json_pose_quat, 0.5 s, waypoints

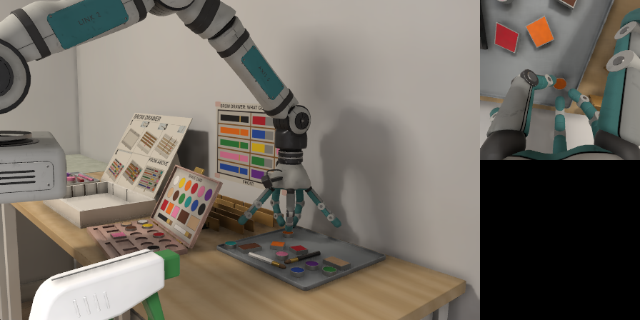R 679 63 38, 0 0 -100, 48 88 0, 31, tips 0 -24 146, 112 -36 130, 14 19 147, -14 19 146, -112 -37 130. Base. Camera 111 -809 347, 44 89 -15, 90 -44 2
{"arm": {"position": [0.679, 0.063, 0.038], "rotation": [0.000, 0.246, 0.969, 0.001], "gripper": 0.031, "thumb": [0.000, -0.024, 0.146], "index": [0.112, -0.036, 0.130], "middle": [0.014, 0.019, 0.147], "ring": [-0.014, 0.019, 0.146], "little": [-0.112, -0.037, 0.130]}, "base": [0.000, 0.000, 0.000]}

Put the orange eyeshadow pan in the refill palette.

{"arm": {"position": [0.679, 0.062, 0.021], "gripper": 0.029, "thumb": [0.000, -0.023, 0.146], "index": [0.113, -0.037, 0.129], "middle": [0.013, 0.017, 0.147], "ring": [-0.013, 0.018, 0.146], "little": [-0.113, -0.037, 0.129]}}
